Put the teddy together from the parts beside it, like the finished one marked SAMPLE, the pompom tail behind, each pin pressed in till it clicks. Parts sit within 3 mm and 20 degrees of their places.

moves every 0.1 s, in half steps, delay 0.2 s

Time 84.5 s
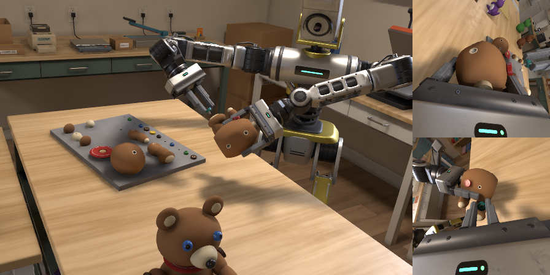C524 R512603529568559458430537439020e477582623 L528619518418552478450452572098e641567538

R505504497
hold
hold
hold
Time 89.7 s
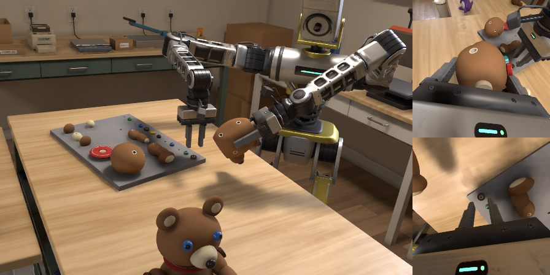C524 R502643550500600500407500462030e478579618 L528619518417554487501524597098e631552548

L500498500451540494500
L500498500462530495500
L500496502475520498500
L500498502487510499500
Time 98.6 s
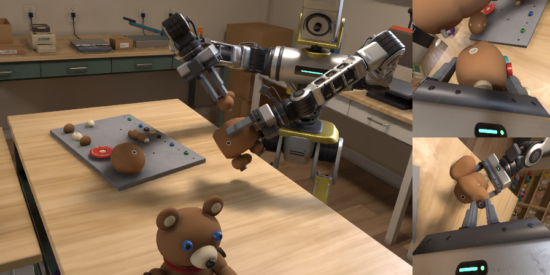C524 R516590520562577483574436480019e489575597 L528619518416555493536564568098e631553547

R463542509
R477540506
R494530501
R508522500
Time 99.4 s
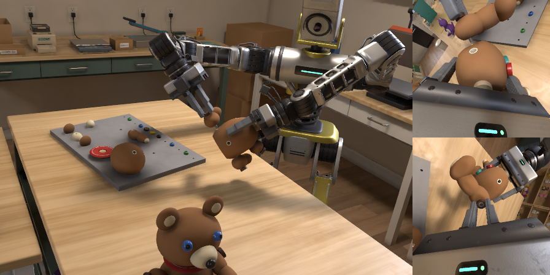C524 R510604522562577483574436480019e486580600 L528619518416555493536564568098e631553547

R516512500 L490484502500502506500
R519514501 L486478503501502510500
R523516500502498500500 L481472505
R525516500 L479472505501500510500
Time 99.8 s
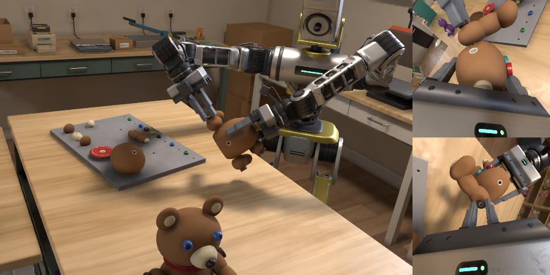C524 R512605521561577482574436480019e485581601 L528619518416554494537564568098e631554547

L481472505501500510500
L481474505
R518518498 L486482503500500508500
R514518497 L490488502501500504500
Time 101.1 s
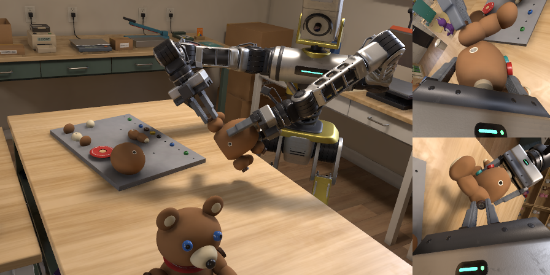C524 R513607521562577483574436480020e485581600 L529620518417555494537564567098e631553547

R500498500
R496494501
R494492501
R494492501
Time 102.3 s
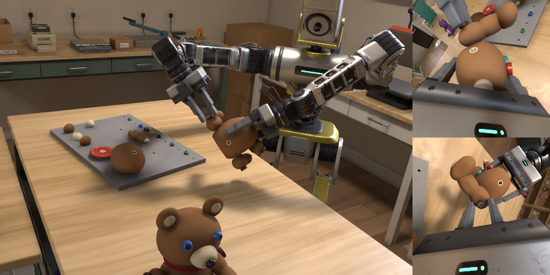C524 R511605521562577484574436480029e486581600 L528619518416555494537564567098e631553547

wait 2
R496494501
R490488502
R480478509502504501500
R468474520507510502500
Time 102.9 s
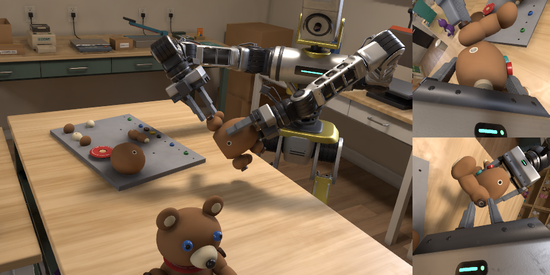C524 R510604521562577484574436480029e486580599 L528619518416555494537564567098e631553547

R453486541517522504500
R443506562531536507500
R438528582540552511500e466494577
R436546597547564513500
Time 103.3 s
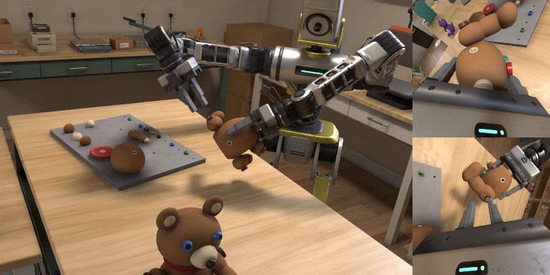C524 R499602532555582485570445454029e483578606 L528619518416555494537564567098e631553547

R435554603547572515500 L500496502
R435554603545574515500
R435554603541576516500
R435554603537578517500
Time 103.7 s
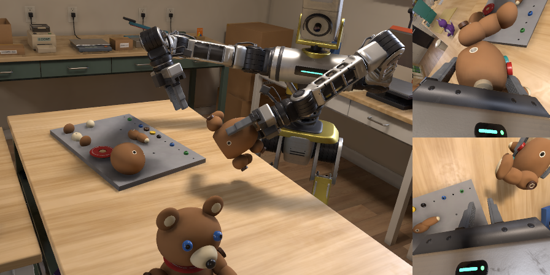C524 R487612551541591488542470414029e476580627 L528619518416555494537564568098e631553547

R435552603532580519500
R435552603530580519500
R435552603526582520500
R437552601520580522500
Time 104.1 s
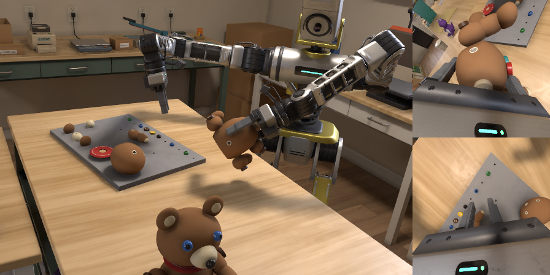C524 R471626577520598494479498402029e476586647 L528619518416555494537564567098e631553547

R441550593516576521500
R446548582513568519500
R461544559510548514500
R478540536504528509500
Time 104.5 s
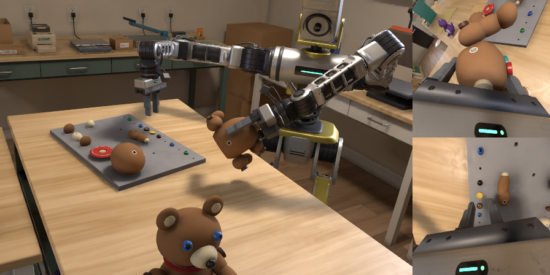C524 R460635594504600498435501424029e480591663 L528619518416555494537564567098e631553547

R492530517501512504500
R497518505500504502500
R498508500
hold
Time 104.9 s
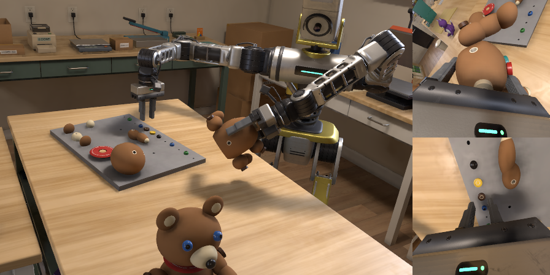C524 R457642599500600500425500434029e481591667 L528619518416555494537564567098e631553547

hold
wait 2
R502512500e502508500
R502526500
R500536500
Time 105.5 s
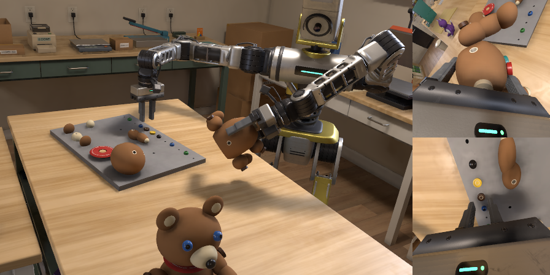C524 R457643599500600500425500433029e481592667 L528619518416555494537564567098e631553547

R500538502500498500500
R500528500
R500516500
hold
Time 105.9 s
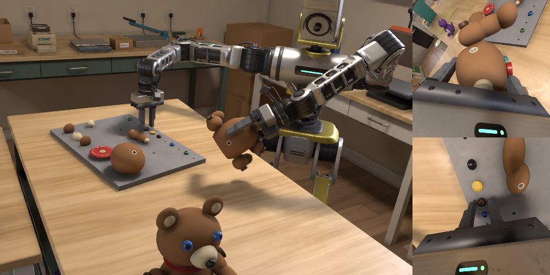C524 R457651599500600500426500433029e481592667 L528619518416555494537564567098e631553547

hold
R500500500500500500471
hold
hold
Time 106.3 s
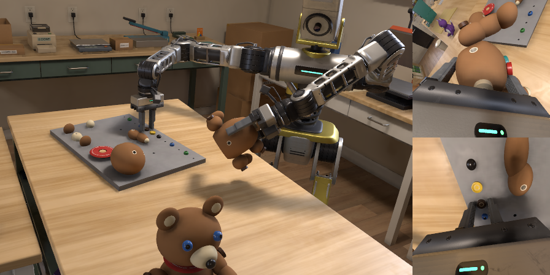C524 R457652599500600500426500433020e481592667 L528619518416555494537564567098e631553547

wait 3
R500494500
R500490500
R500482500
R500472500
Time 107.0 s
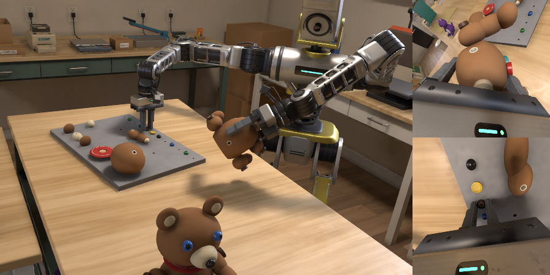C524 R457651599500600500426500433019e481592667 L528619518416555494537564567098e631553547

R494458493
R487450483
R474444463
R462444448
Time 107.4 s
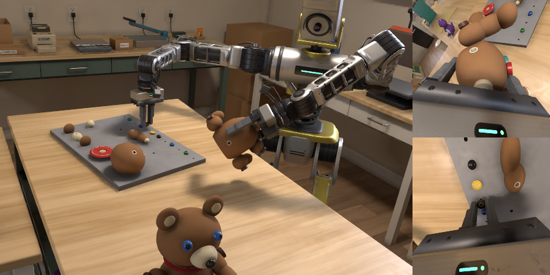C524 R456642597500600500426500433019e481591665 L528619518416555494537564567098e631553547

R461456442
R464474447
R477496465
R489512482
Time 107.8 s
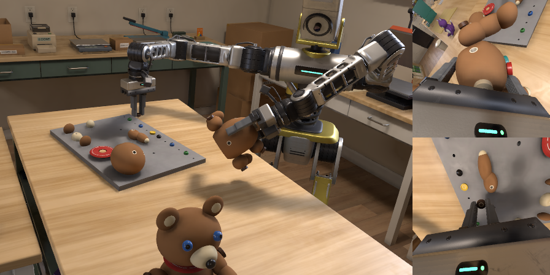C524 R449633587501600500426501433019e476588651 L528619518416555494537564568098e631553547

R498516492
R501514498
hold
hold
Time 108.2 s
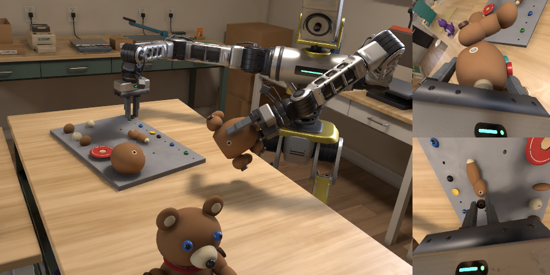C524 R446635583500600500426500433019e476587649 L528619518416555494537564567098e631553547

hold
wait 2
R503508497
R506518492
R506524492
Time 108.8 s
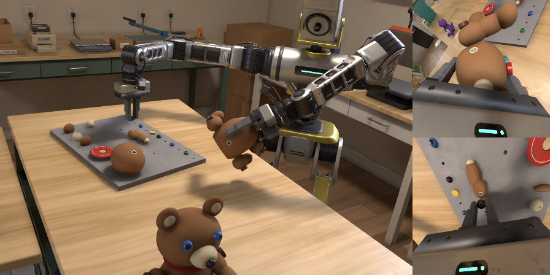C524 R447636583500600500426500433019e476588649 L528619518416555494537564567098e631553547

R507524494
R505522497
R501520498
R500520500
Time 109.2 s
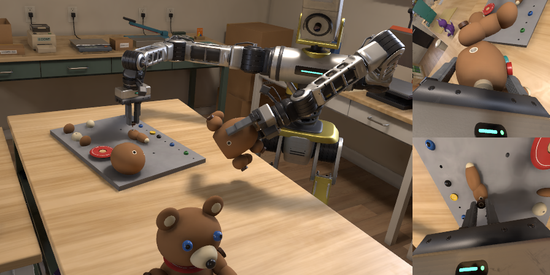C524 R448642582500600500426500433019e476588648 L528619518416555494537564567098e631553547

R500520500
R500516502
R500514500
hold
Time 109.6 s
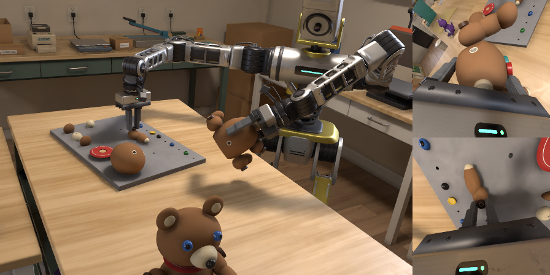C524 R448645582500600500426500433019e476588648 L528619518416555494537564567098e631553547

R500514502
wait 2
R500508502
R500502502
R500492502
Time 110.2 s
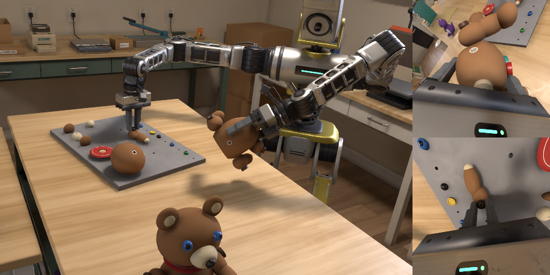C524 R448645582500600500426500433019e476588648 L528619518416555494537564567098e631553547

R500478500
R501462498
R507454496500494498500
R521446484497478497500
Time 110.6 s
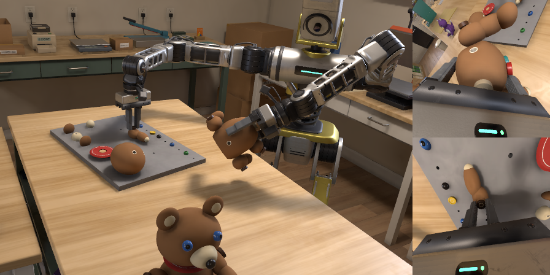C524 R448642582500600500426500433019e476588648 L528619518416555494537564568098e631553547

R538440470493462498500
R560438452489442497500
R575438440486426495500e498482469
R584438433485418498500e501474463
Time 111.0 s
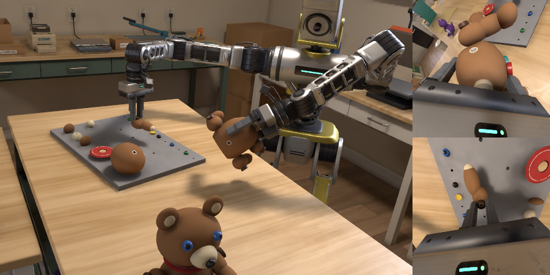C524 R454630577502600496442498419020e476586645 L528619518416555494537564567098e631553547

R586440431483416498500e500478461
R586440431482416501500e502478452
R586442433480416501500
R588440432476416504500
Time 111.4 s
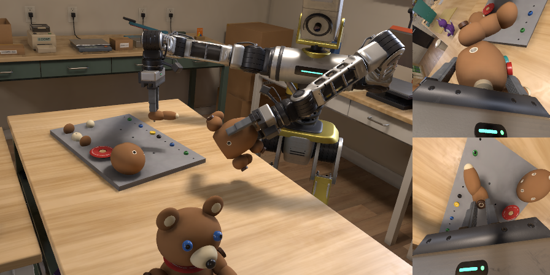C524 R472617562508599488500488401020e476581636 L528619518416555494537564568098e631553547

R586438431475416506500
R586438431475418508500
R586440431473418509500
R586440433472420511500
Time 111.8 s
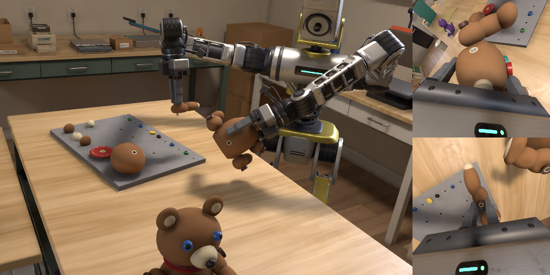C524 R490603547515596478559474423020e477576624 L528619518416555494537564567098e631553547

R584442433470422514500e526470440
R577452439472432513500e526472448
R566468452478444512500
R547490467485464508500
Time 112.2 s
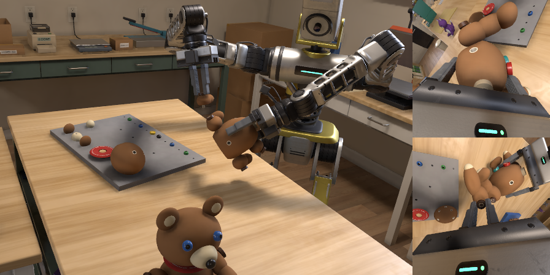C524 R509591532522593470592471476020e483570611 L528619518416555494537564568098e631553547

R530506480490482502500
R518514491
R510512498
R504506501
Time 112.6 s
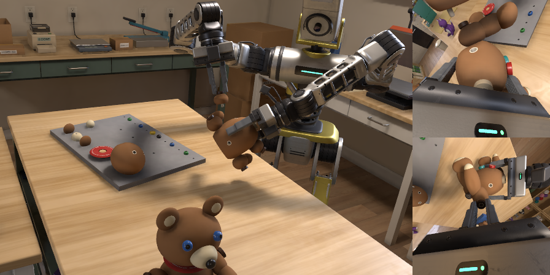C524 R518590525525591466597474501020e485570606 L528619518416555494537564567098e631553547

hold
hold
hold
R500500500
hold
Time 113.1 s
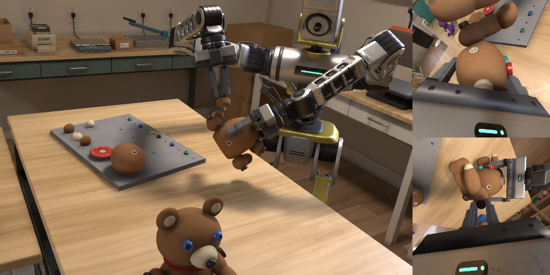C524 R519591525525591466596474501020e485570606 L528619518416555494537564567098e631553547

hold
R509502504
R518506506500500502500
R527510510
R534514510
R529514507
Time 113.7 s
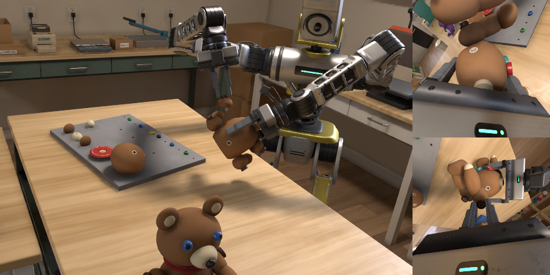C524 R521592526524591466597474501020e485571606 L528619518416555494537564568098e631553547

R519514501
R512516497
R507516496
R505514497 L500496500
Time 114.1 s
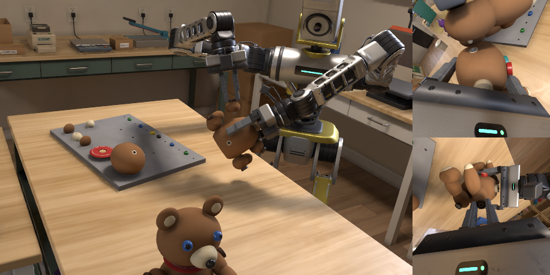C524 R527595526524591466597475500020e485572605 L528619518416555494537564567098e631553547

R503516495 L499494502
R502520493 L497484505
R502520493 L496478507500500502500
R503522495 L492472510
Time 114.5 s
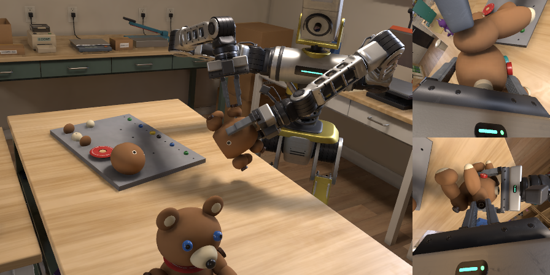C524 R528598525524591466597474501020e484573605 L528619518417555494537564568098e631553548

R503526495 L490470511
L492472510500502506500
hold
R503522495 L496478507
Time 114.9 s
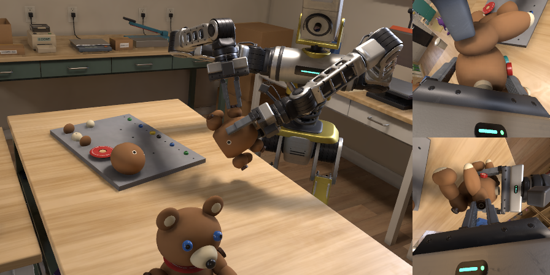C524 R528598525525590465597474501020e484573605 L528619518418556493537563568098e630552549

R503520497 L497486505
R503518497 L498494500499502504500
L500498500
L500494500
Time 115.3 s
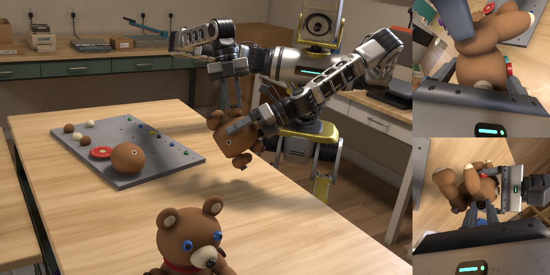C524 R528599525524591466597474501020e484573605 L528619518417555493537564568098e630553548

L500492502
hold
hold
R500506500502500500507
hold
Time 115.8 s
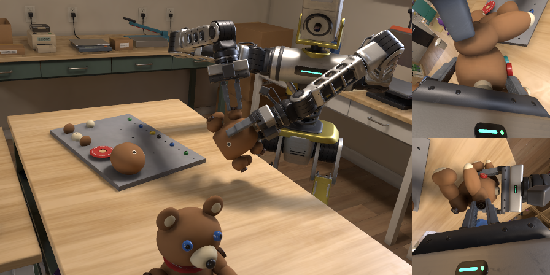C524 R528600525524591466597474501020e484573605 L528620518417555493537564568098e631553547

R500500500
R499496502
R497492505
R497490505
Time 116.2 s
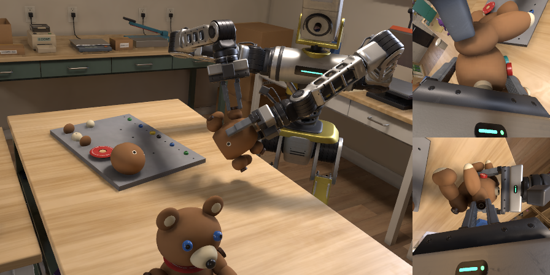C524 R528599525524591466597474500020e485573604 L528620518417555493537564568098e631553547

hold
L503500497
hold
hold
R499496502500500500510
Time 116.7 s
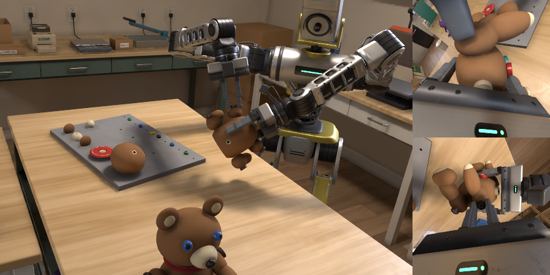C524 R528598525524591466597474500020e485573605 L528619518416554493536564567098e631553547

R499496502500500500509
hold
hold
hold
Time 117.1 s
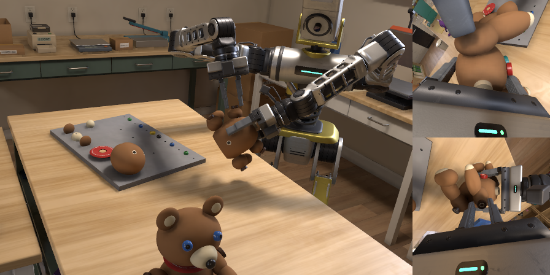C524 R528598526525591466597474500029e484573605 L528619518416554493536564568098e631553547

hold
R499494502
R495486505
R489472513500504500500
R480466519504510499500
R466472527509528494500
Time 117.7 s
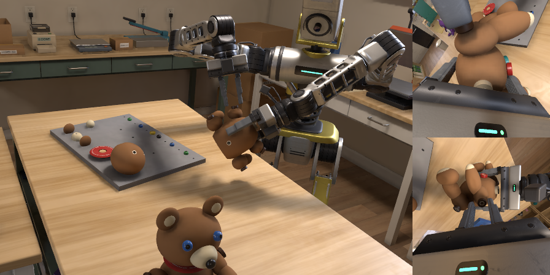C524 R526594528524591466597474498029e484572606 L528619518416554493536564568098e631553547

R451488535514546488500e486494534
R440508540521564484500e482498544
R432522540524578481500 L500498500500502500500
R430530540524582481500 L500498500491506498500
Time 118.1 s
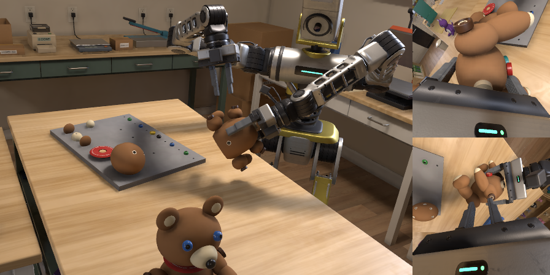C524 R515593535520593469585468459029e482571613 L528619518416554493536564567098e631553547

R428532541525584483500 L500498500481512497500
R428530541523584484500 L500496500466522494500
R428530541521586486500 L502496500452532491500
R428530543519586487500 L502496500444540490500
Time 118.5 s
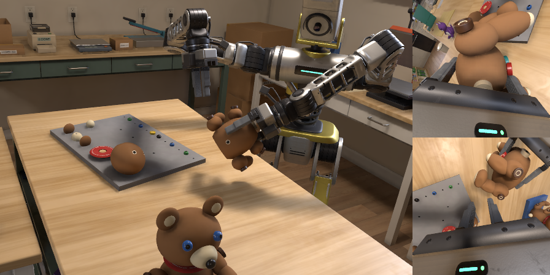C524 R499599544515596474538471412029e478574622 L528619518418556493547574549098e630553547

R428530541517586487500 L502498500441542488500
R428530541515586488500 L500498502441544486500
R428530541516586490512e495508536 L500498502441546486500e485490514
R428530541515588492500 L502498500439546489500e485488516
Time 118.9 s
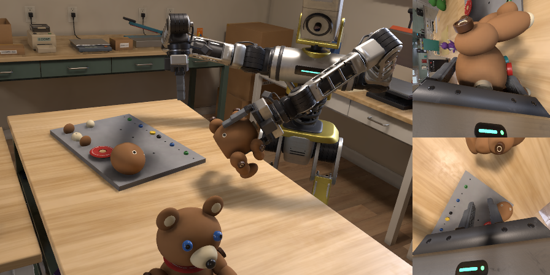C524 R485605552510597479482481404029e476578631 L528619518421560494560580502098e629551549

R428528541513588493500 L502496500442546490500
R430530540511588493500 L500498500446544489500
R428530541511588495500 L500498500452540489500e488494511
R428530541509588496500 L500498500463530493500
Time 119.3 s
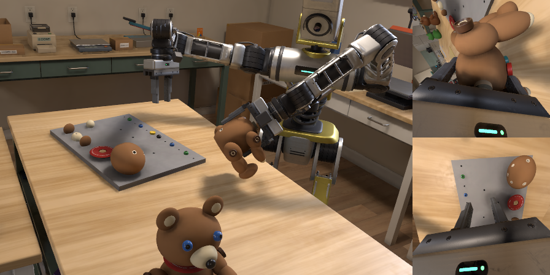C524 R468613562503599485420493441041e476581638 L528620518424565493556560444098e626550551

R428530541507588496500 L500496500476520496500
R430528540506588499500 L502496500487510497500
R428528541504590501500
R428528541502590501500
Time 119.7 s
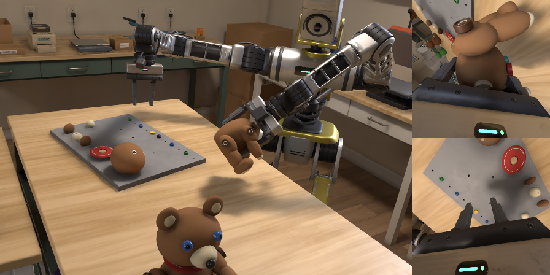C524 R454618570498599490400497494041e475583642 L528619518425566493550549428098e625549553

R428530541502588501500
R428530541501588504500
R428528541500588506500
R430528540498588507500
